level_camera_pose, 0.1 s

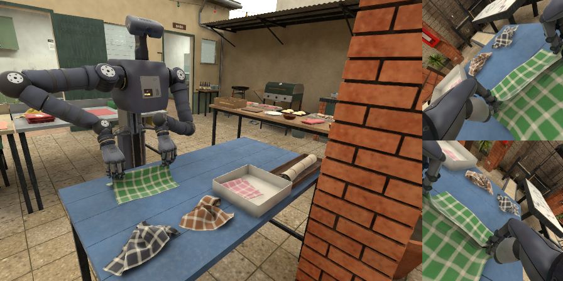R -369 451 813, 2 100 -1, 69 -2 -72, 0, tips 16 39 124, 22 52 126, 4 52 126, -13 47 122, -28 49 109. L -206 449 942, -1 100 0, -52 0 85, 0, tips 14 -42 124, 22 -50 126, 7 -50 125, -13 -47 121, -28 -49 109. Base. Camera 529, 1 32 95, 100 -4 0
R408613453502600499569498428000t500500500i500500500m500500500r500500500l500500500 L448612485499600500448500585000t500500500i500500500m500500500r500500500l500500500 B500500500

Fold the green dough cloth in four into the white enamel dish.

R410610452502600499571498430000t505540477i496475487m501488494r500501500l500501500 L450610485499600500445499584000t506463477i496524487m498510494l500499500
